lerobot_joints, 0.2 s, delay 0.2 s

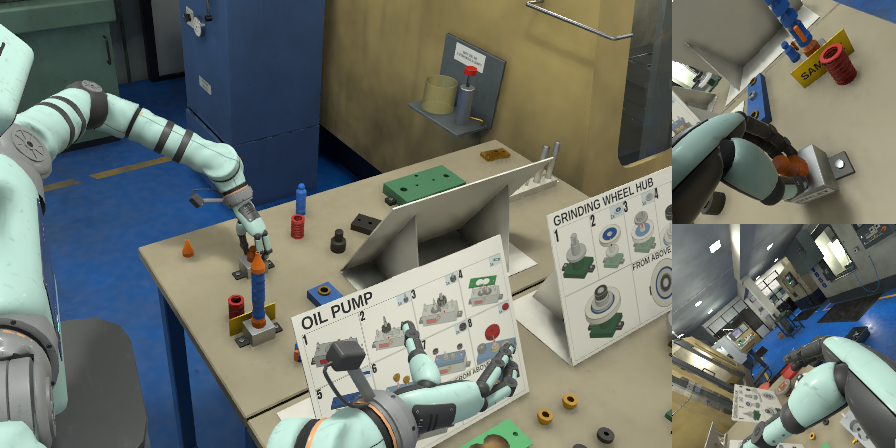R joints -3 76 30 123 83 -42 118, 454 -357 1327, 58 81 -7, 81 -59 -7, 81, tips 13 -10 103, 18 89 104, 3 90 105. L joints 44 77 -66 90 131 -45 -50, 445 343 907, 0 0 -100, -48 88 0, 20, tips 14 -23 104, 20 -55 105, 5 -56 105. Torso joints 338. Base. Camera 149 -716 1788, 34 74 -59, 92 -38 6
{"right_j1.pos": -2.5, "right_j2.pos": 75.6, "right_j3.pos": 30.4, "right_j4.pos": 123.2, "right_j5.pos": 83.1, "right_j6.pos": -41.7, "right_j7.pos": 118.2, "right_grip.pos": 100, "right_thumb_x.pos": 12.6, "right_thumb_y.pos": -10.3, "right_thumb_z.pos": 103.3, "right_index_x.pos": 17.8, "right_index_y.pos": 89.0, "right_index_z.pos": 104.3, "right_middle_x.pos": 3.4, "right_middle_y.pos": 89.6, "right_middle_z.pos": 105.3, "left_j1.pos": 43.7, "left_j2.pos": 76.6, "left_j3.pos": -66.1, "left_j4.pos": 89.9, "left_j5.pos": 130.5, "left_j6.pos": -44.7, "left_j7.pos": -50.0, "left_grip.pos": 25, "left_thumb_x.pos": 13.8, "left_thumb_y.pos": -23.2, "left_thumb_z.pos": 104.1, "left_index_x.pos": 20.0, "left_index_y.pos": -55.5, "left_index_z.pos": 105.4, "left_middle_x.pos": 5.2, "left_middle_y.pos": -56.2, "left_middle_z.pos": 105.1, "t1.pos": 338.4, "forward.pos": 0.0, "left.pos": 0.0, "turn_left.pos": 0.0}

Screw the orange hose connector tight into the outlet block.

{"right_j1.pos": -2.6, "right_j2.pos": 75.8, "right_j3.pos": 30.8, "right_j4.pos": 123.1, "right_j5.pos": 83.5, "right_j6.pos": -41.9, "right_j7.pos": 118.2, "right_grip.pos": 100, "right_thumb_x.pos": 12.6, "right_thumb_y.pos": -10.3, "right_thumb_z.pos": 103.3, "right_index_x.pos": 17.8, "right_index_y.pos": 89.0, "right_index_z.pos": 104.3, "right_middle_x.pos": 3.4, "right_middle_y.pos": 89.6, "right_middle_z.pos": 105.3, "left_j1.pos": 50.9, "left_j2.pos": 64.2, "left_j3.pos": -64.5, "left_j4.pos": 69.4, "left_j5.pos": 148.6, "left_j6.pos": -88.8, "left_j7.pos": -78.1, "left_grip.pos": 5, "left_thumb_x.pos": 14.1, "left_thumb_y.pos": -42.9, "left_thumb_z.pos": 97.6, "left_index_x.pos": 19.0, "left_index_y.pos": -44.2, "left_index_z.pos": 101.4, "left_middle_x.pos": 5.1, "left_middle_y.pos": -45.0, "left_middle_z.pos": 101.0, "t1.pos": 336.4, "forward.pos": 0.0, "left.pos": 0.0, "turn_left.pos": 0.0}
